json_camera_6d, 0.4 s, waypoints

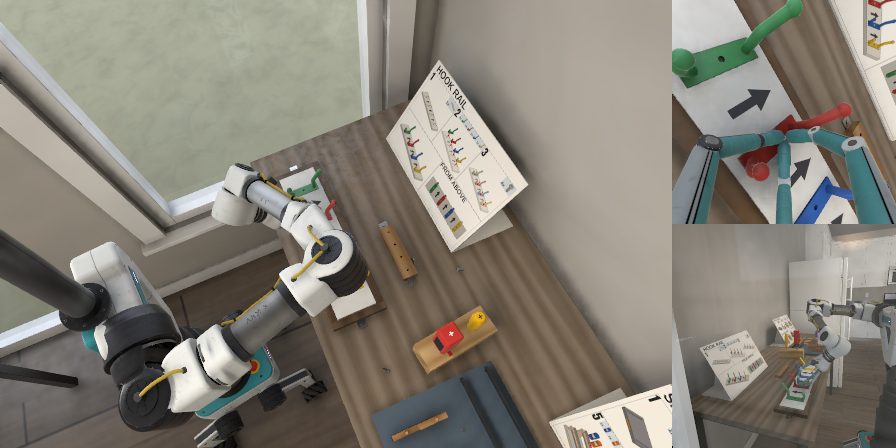R -52 -17 1267, 66 8 75, 65 43 -62, 3, tips 0 -7 199, 7 5 200, -7 5 200. Base. Camera 1176, -9 -42 -90
{"arm": {"position": [-0.052, -0.017, 1.267], "rotation": [0.368, -0.900, -0.234, 0.653, 0.429, -0.624], "gripper": 0.003, "thumb": [0.000, -0.007, 0.199], "index": [0.007, 0.005, 0.200], "middle": [-0.007, 0.005, 0.200]}, "base": [0.000, 0.000, 0.000]}

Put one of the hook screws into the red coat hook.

{"arm": {"position": [-0.056, -0.014, 1.269], "rotation": [0.210, -0.901, -0.379, 0.561, 0.429, -0.708], "gripper": 0.000, "thumb": [0.000, -0.002, 0.198], "index": [0.000, 0.000, 0.197], "middle": [-0.003, 0.003, 0.198]}, "base": [0.000, 0.000, 0.000]}
